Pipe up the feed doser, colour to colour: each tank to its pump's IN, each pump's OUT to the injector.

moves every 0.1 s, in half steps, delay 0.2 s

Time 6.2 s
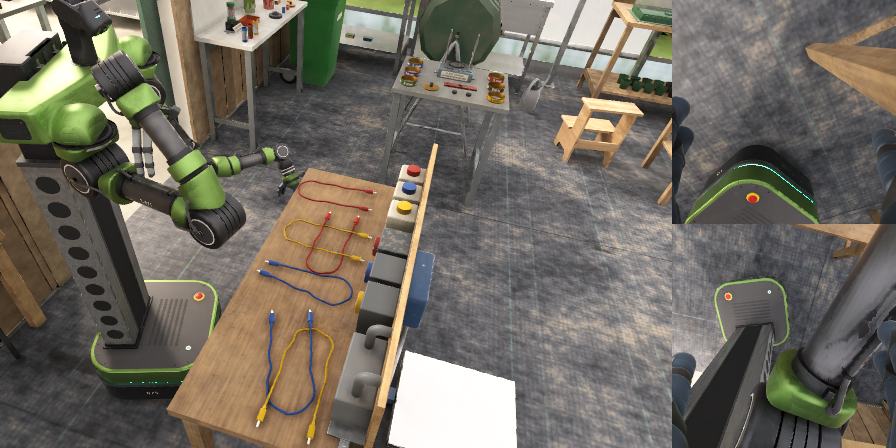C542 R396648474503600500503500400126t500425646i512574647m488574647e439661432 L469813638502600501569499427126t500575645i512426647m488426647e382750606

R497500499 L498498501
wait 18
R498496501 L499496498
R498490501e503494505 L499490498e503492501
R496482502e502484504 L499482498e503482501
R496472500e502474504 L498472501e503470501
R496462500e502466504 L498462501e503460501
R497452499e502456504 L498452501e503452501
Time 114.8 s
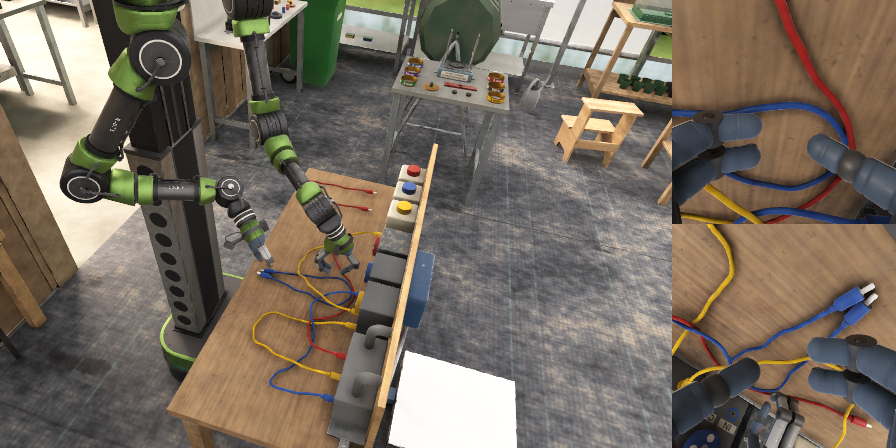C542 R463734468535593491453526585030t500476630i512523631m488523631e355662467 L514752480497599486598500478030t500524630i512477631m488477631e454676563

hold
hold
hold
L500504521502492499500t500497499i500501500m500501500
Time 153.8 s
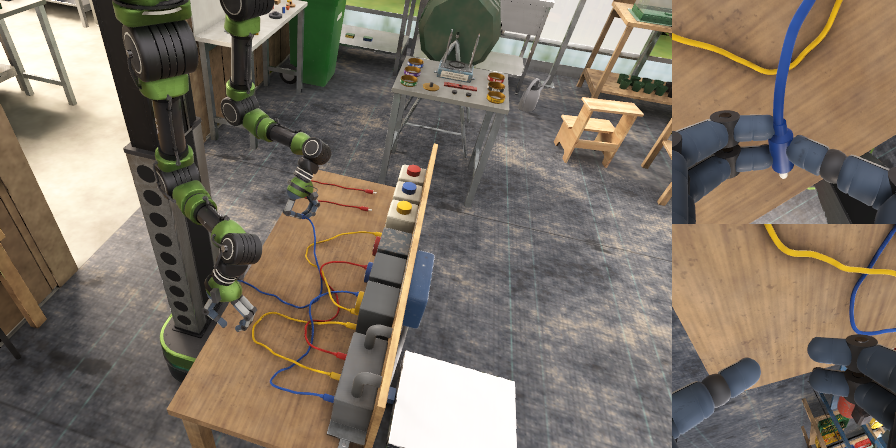C542 R447734411518592465593473477030t500476630i512523631m488524631e400680494 L488739526514597479412502452007t500510626i512487630m488487631e426680597

L556496541517574464500t500486491i500514492m500516491
L558496537520574465500t500484489i500515490m500517489
L557500535521574464500t500483488i500517490m500519488
L559500534524572464500
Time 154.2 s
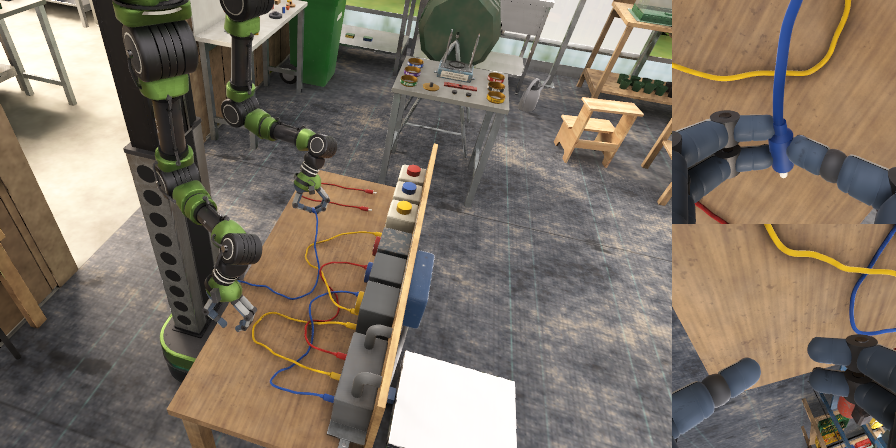C542 R447734411518592465594473477030t500476630i512523631m488524631e400680494 L497738533525594476403525493007t500510626i512487630m488487631e428680595

L558500532527572465500t500483488
L557500531530574471500
L560502527532574476500
L562502526536574483500
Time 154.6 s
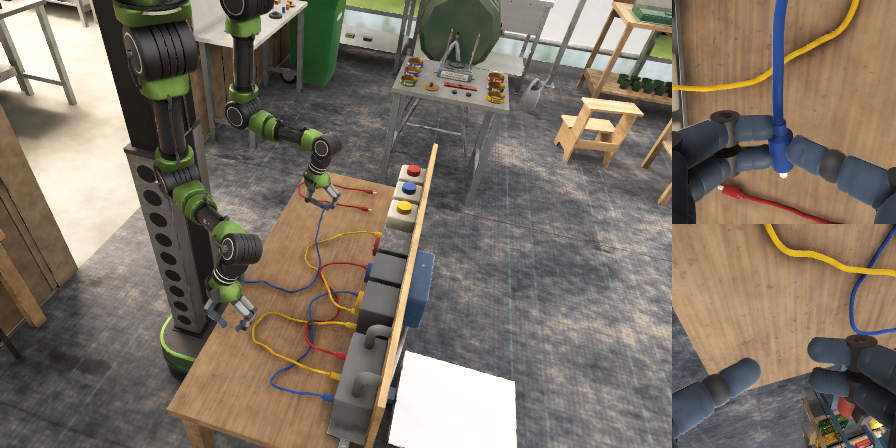C542 R447734411518592465594473477030t500476630i512523631m488524631e400680494 L508738539534591476417541537006t500510625i512487630m488487631e432681593

L563504525540574490500
L566504526543574495500
L570506526542574498500
L573508527538576500500
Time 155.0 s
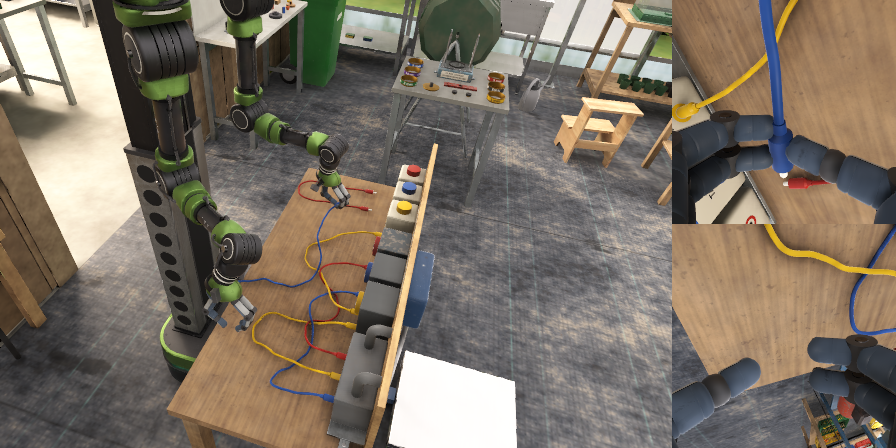C542 R447734411518592465594473477030t500476630i512523631m488524631e400680494 L518739544533592480445536576006t500510625i512487630m488487631e439681588

L574512528535578502500
L577516529530578502500
L580524530527580499500
L584540526523580497500
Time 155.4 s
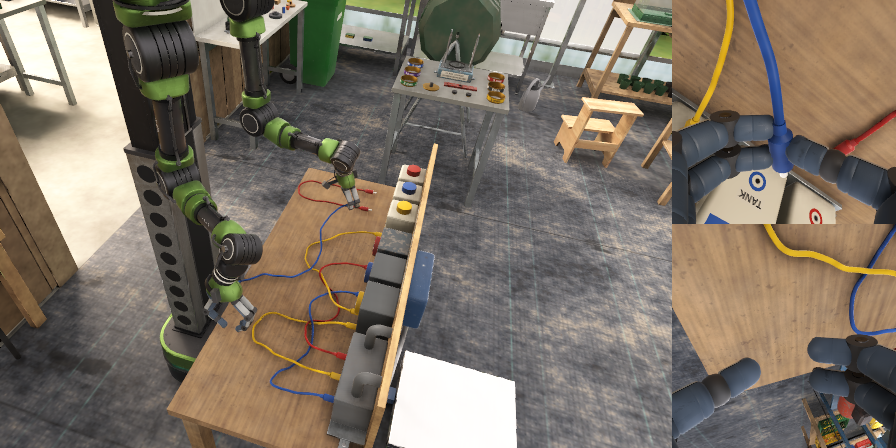C542 R447734410518592465594473477030t500476630i512523631m488524631e400680494 L531741548525596488485517597006t500510625i512487630m488487631e447681583

L586554520520578496500
L578556510515560494500
L566546501508540494500
L542528498
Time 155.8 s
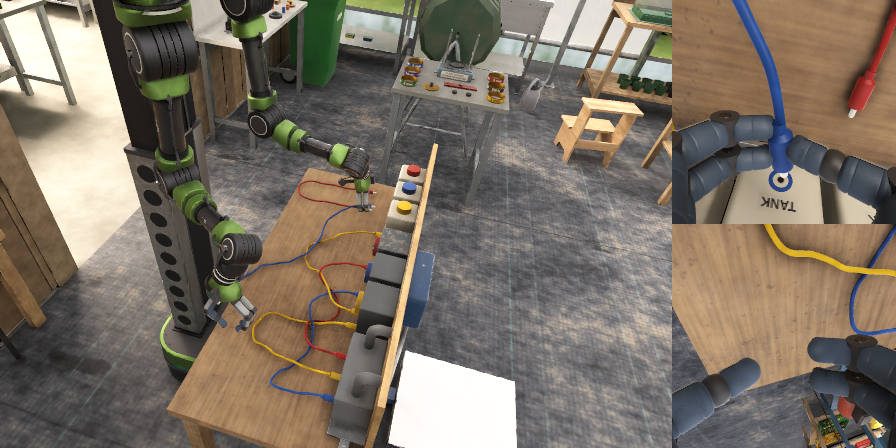C542 R447734411518592465594473477030t500476630i512523631m488524631e400680494 L545748552521597490530503595006t500510625i512487630m488487631e454680580

L520514499501508497500
Lt500484489i500516490m500518489
Lt500487492i500513492m500515491
Lt500489494i500512493m500514492
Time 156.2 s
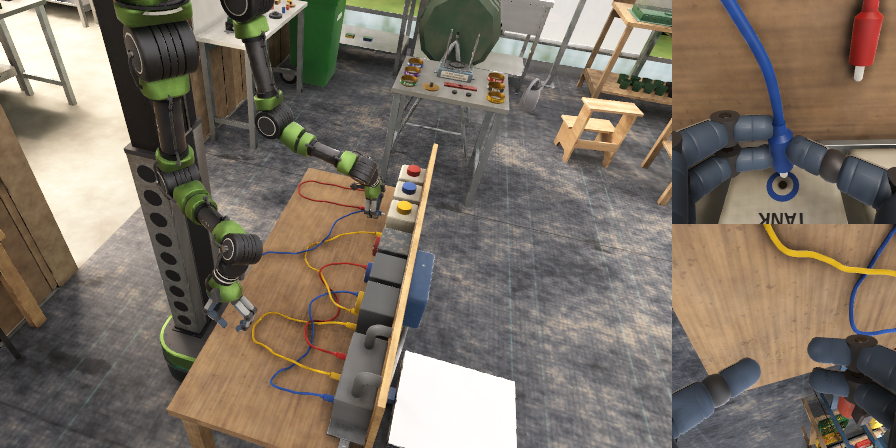C542 R447734411518592465594473477030t500476630i512523631m488524631e400680494 L552753552521597490542500591006t500510625i512487630m488487631e458679579

hold
Lt500488493
L498498501
hold
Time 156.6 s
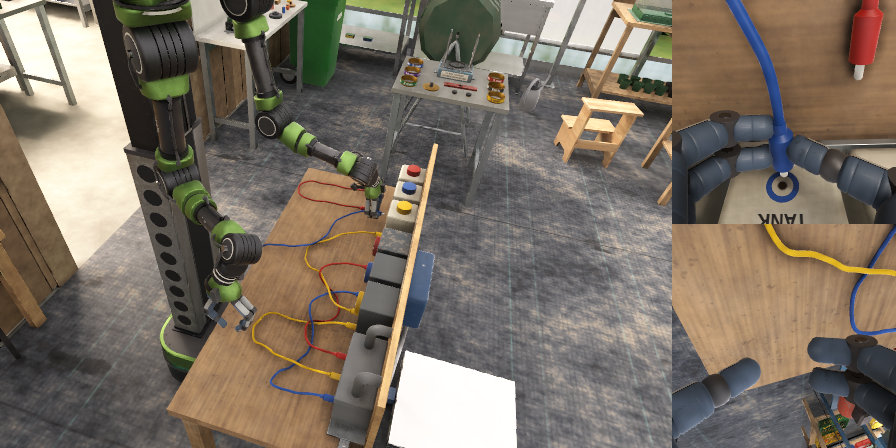C542 R447734411518592465594473477030t500476630i512523631m488524631e400680494 L552753552522597490542500591007t500510626i512487630m488487631e458679579

hold
hold
hold
hold
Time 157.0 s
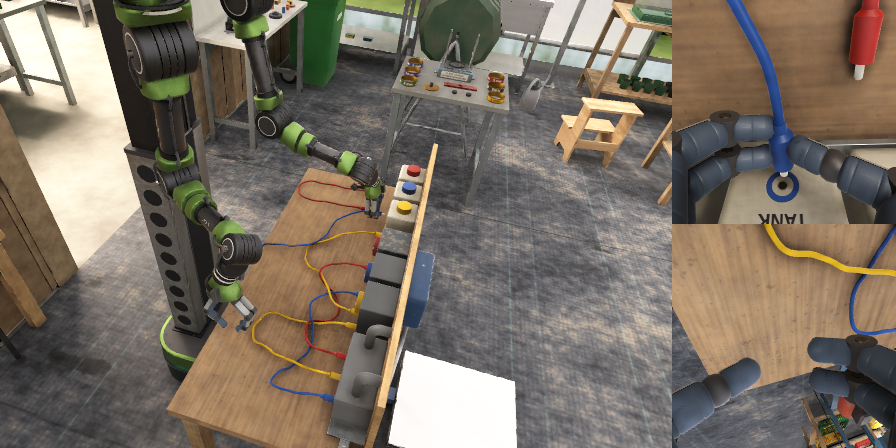C542 R447734411518592465594473477030t500476630i512523631m488524631e400680494 L552753552522597490542500591007t500510626i512487630m488487631e458679579

hold
hold
hold
hold
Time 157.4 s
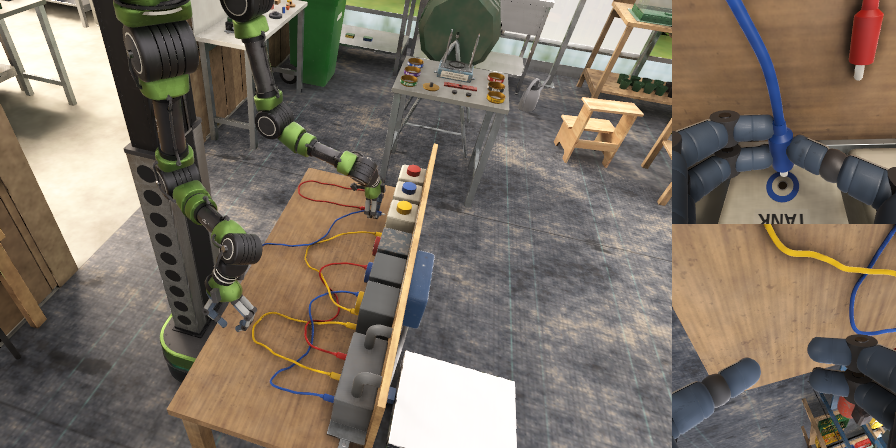C542 R447734411518592465594473477030t500476630i512523631m488524631e400680494 L552753552522597490542500591007t500510626i512487630m488487631e458679579

hold
hold
hold
hold
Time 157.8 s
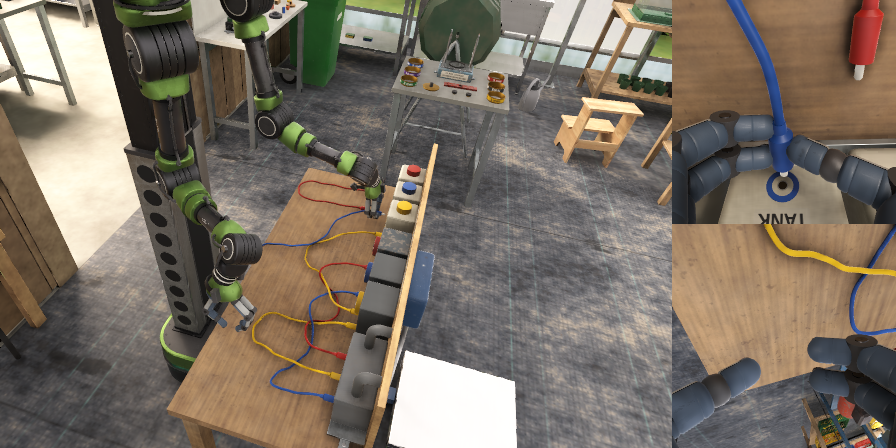C542 R447734411518592465594473477030t500476630i512523631m488524631e400680494 L552753552522597490542500591007t500510626i512487630m488487631e458679579

hold
hold
hold
hold
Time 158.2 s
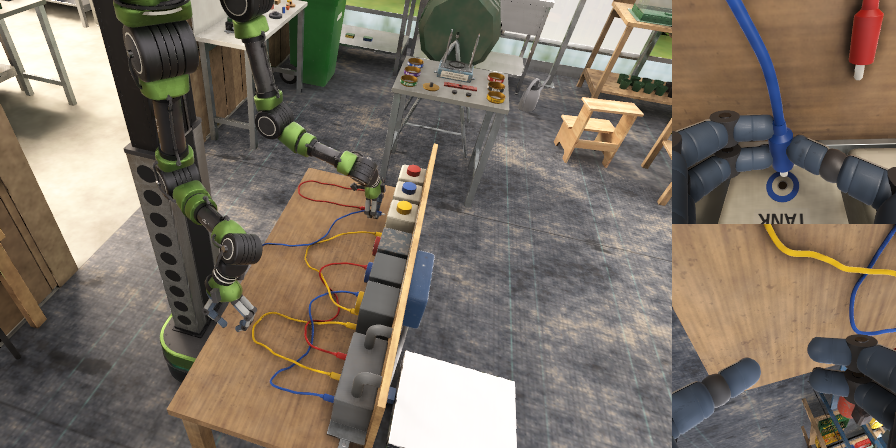C542 R447734411518592465594473477030t500476630i512523631m488524631e400680494 L552753552522597490542500591007t500510626i512487630m488487631e458679579

hold
hold
hold
hold
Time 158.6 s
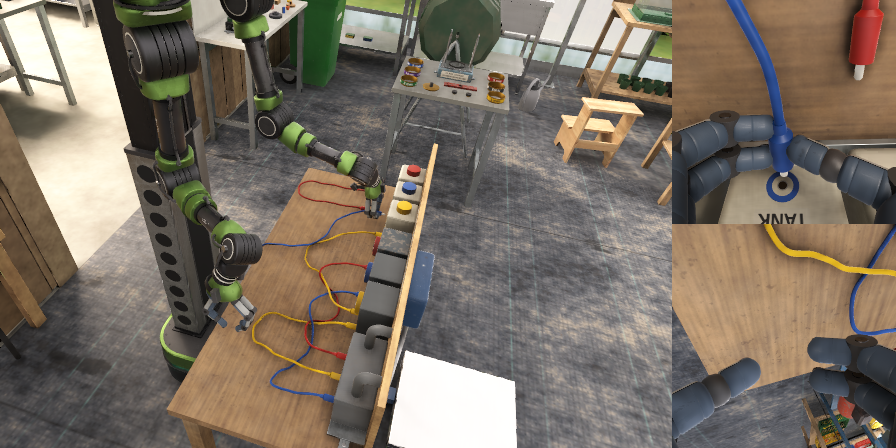C542 R447734411518592465594473477030t500476630i512523631m488524631e400680494 L552753552522597490542500591007t500510626i512487630m488487631e458679579

hold
hold
hold
L500498500
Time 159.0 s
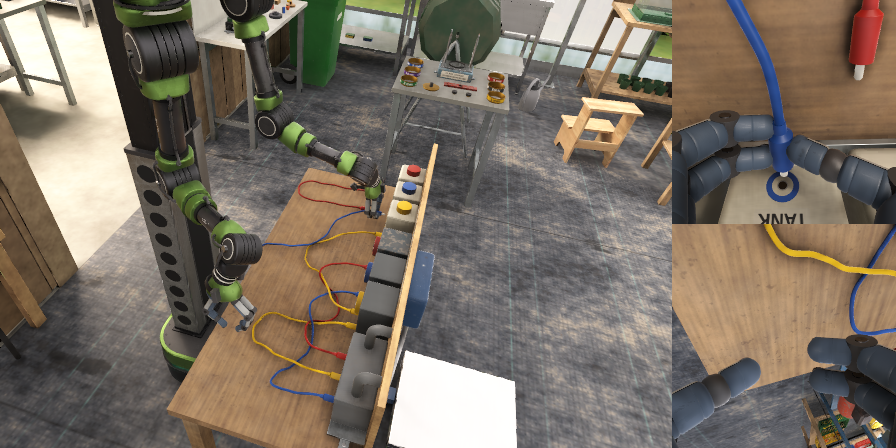C542 R447734411518592465594473477030t500476630i512523631m488524631e400680494 L552753552522597490542500591007t500510626i512487630m488487631e458679579

L504498498
L505498497501500502500
L507498496
L507498496501502502500
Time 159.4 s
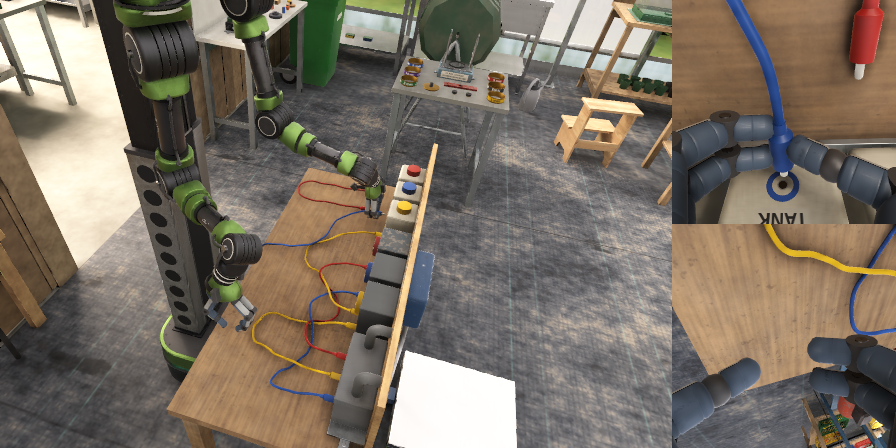C542 R447734411518592465594473477030t500476630i512523631m488524631e400680494 L553753552521597490542500591007t500510626i512487630m488487631e458679578

L507498496501502502500
L510496497
L510496497
L510498497
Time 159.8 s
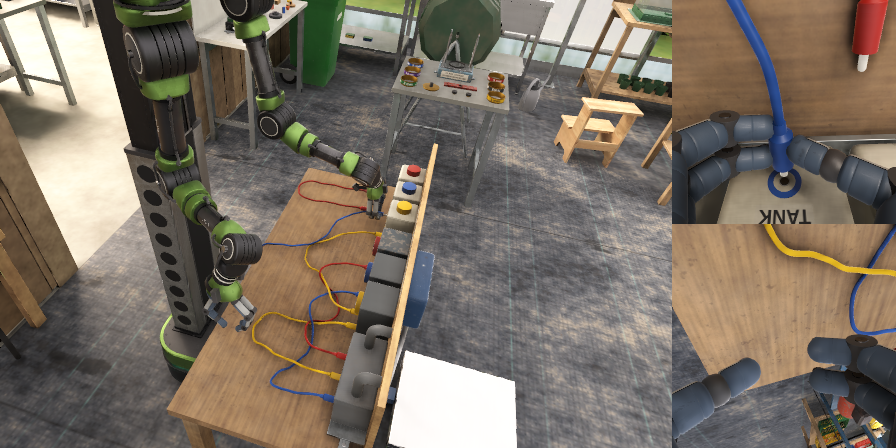C542 R447734411518592465594473477030t500476630i512523631m488524631e400680494 L554753551520598491542500591007t500510626i512487630m488487631e460678577

L510500497
L511500499
L512498498
L512498496
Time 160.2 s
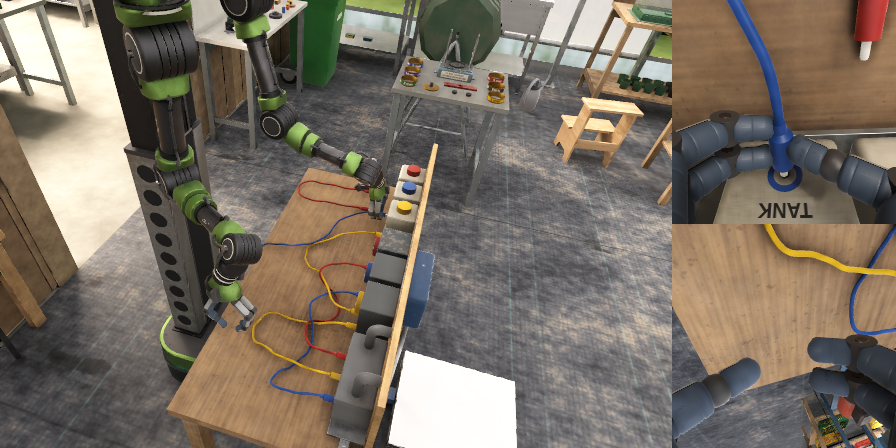C542 R447734411518592465594473477030t500476630i512523631m488524631e400680494 L556753550520598491542500591007t500510626i512487630m488487631e463677576

L513496495t500486491i500514492m500516490
L516496496t500484489i500516490m500518489
L518494495t500483487i500517489m500519487
L521494493t500483488m500519488
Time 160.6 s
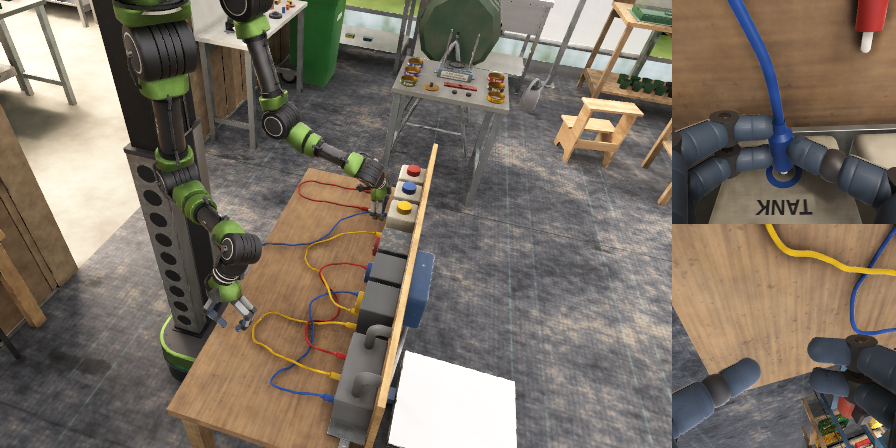C542 R447734411518592465593473477030t500476630i512523631m488524631e400680494 L557753550520598491542500591006t500510625i512486630m488487631e464677576

L520494494
L521492493
L526492493
L529492491
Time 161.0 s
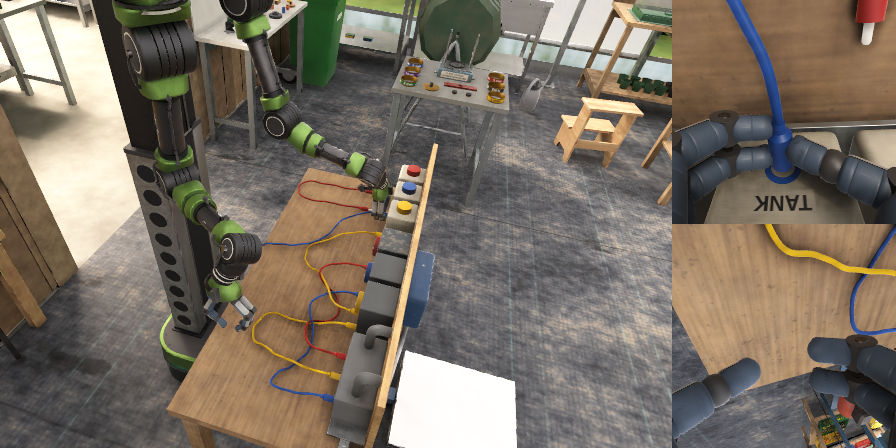C542 R447733411518592465593473477030t500476630i512523631m488524631e400680494 L558753550519598491542500591006t500510625i512486630m488487631e465676575

L531492490
L533492489
hold
hold
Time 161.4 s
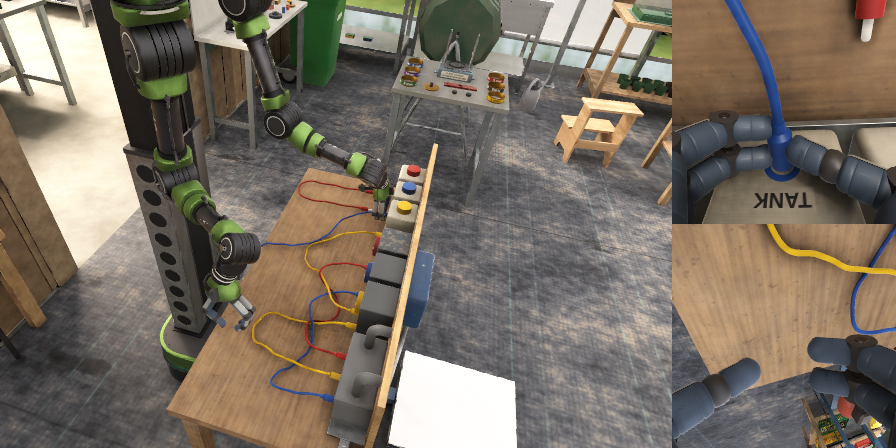C542 R446733411518592465593473477030t500476630i512523631m488524631e400680494 L560753549519598491542500591006t500509625i512486630m488487631e467676574

hold
hold
R481512503509500500500 L510494497
R455524508520502499500 L496496500i500517490
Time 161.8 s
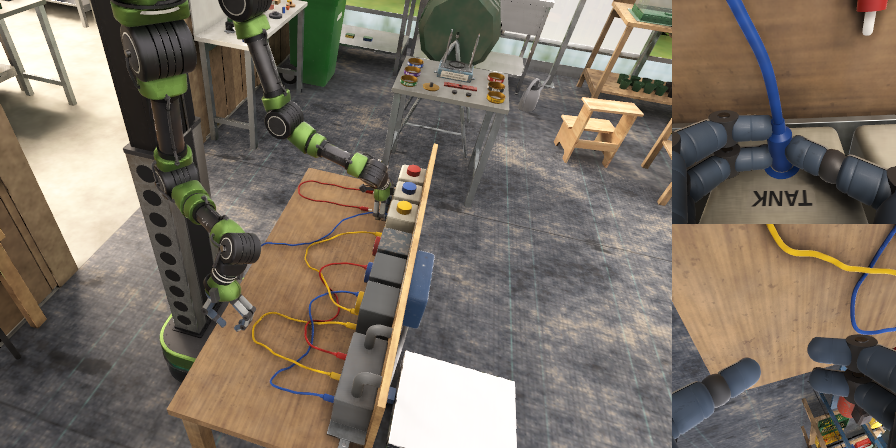C542 R446733411518592465593473477030t500476630i512523631m488524631e400680494 L560753549519598491543500591006t500509625i512486630m488487631e467676574

R424540520530506497500 L494498501t500490493i500512493m500513491
R403548531538508495500 Lt500503501i500500498m500500497
R391554547544510490500 L496496500t500513504i500492500m500491499
R389558559547512486500 Lt500515504i500490500m500490499
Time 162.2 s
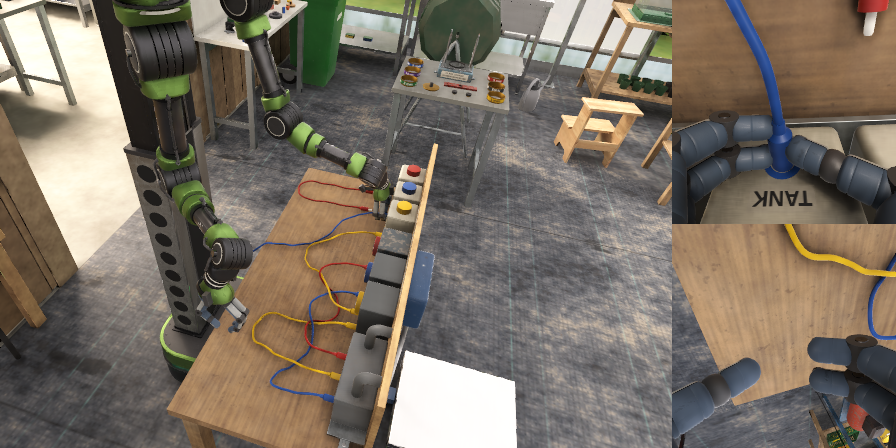C542 R439738413518595476593475472030t500476630i512523631m488524631e402680496 L559753549520597491542500591007t500510625i512486630m488487631e465676575

R395560572548514484500 L496494502t500514504i500491501m500491501
R406562582549516481500 L495492503t500505501i500496500m500496500
R420562592547518477500 L481478508i500499500m500499500
R433564599545520478500 L460462514499500498500
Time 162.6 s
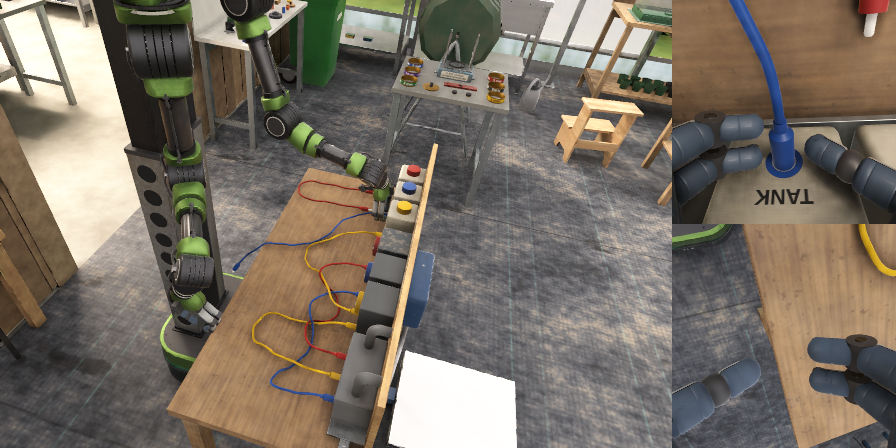C542 R421748423526597501588477460030t500476630i512523631m488524631e407679500 L559752549520598491542500591031t500525630i512477630m488477630e465677575

R448566607545522478500 L428444527498500488500t500499500
R462566611543522479500 L400436542498498479500
R478568616543522484500 L381438561499498473500
R492568617544522488500 L376444578501498477500
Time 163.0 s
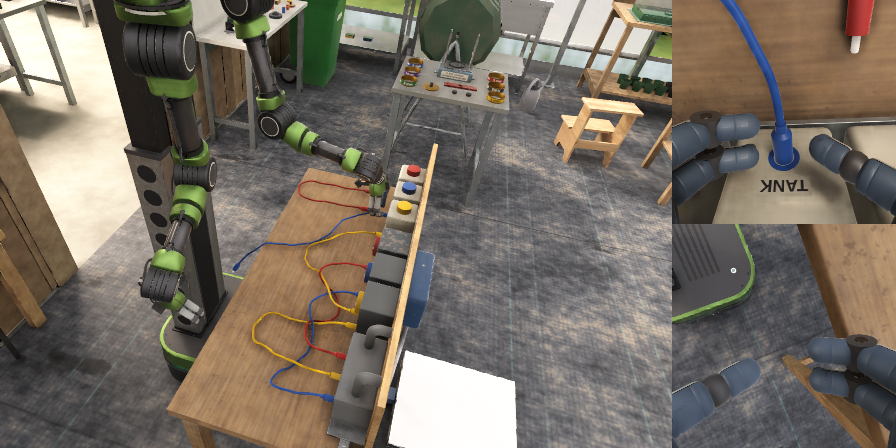C542 R410759440540589522580479443030t500476630i512523631m488524631e412679499 L552746552523597490542499591031t500525630i512476630m488477630e451680582

R506568617542518494500 L382456588502498483500
R516564614543516500500 L390464591505498488500
R524562612541510505500 L408474578504498491500
R528558612540508511500 L428480561503500494500
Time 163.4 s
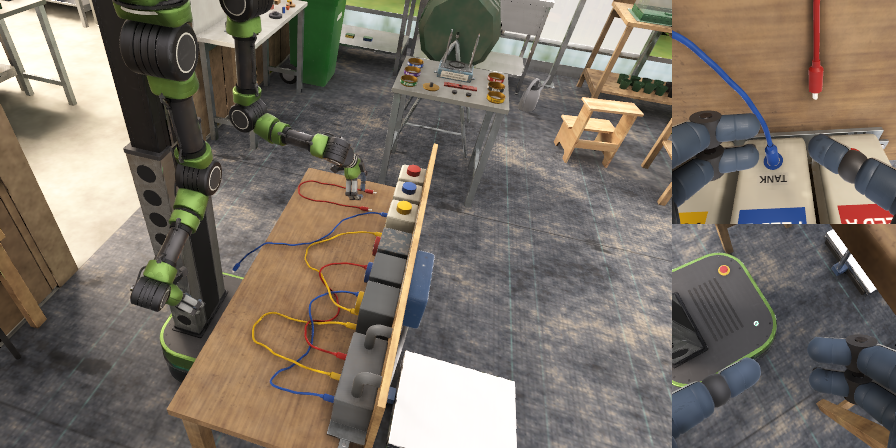C542 R409771460550578538571489430030t500476630i512523631m488524631e414680497 L532737565536593491541493591031t500524630i512476630m488477630e426680595

R531552613538504516500 L459488538
R531544613534502518500 L479494520
R532534607530500518500
R532526598525500516500 L498500501
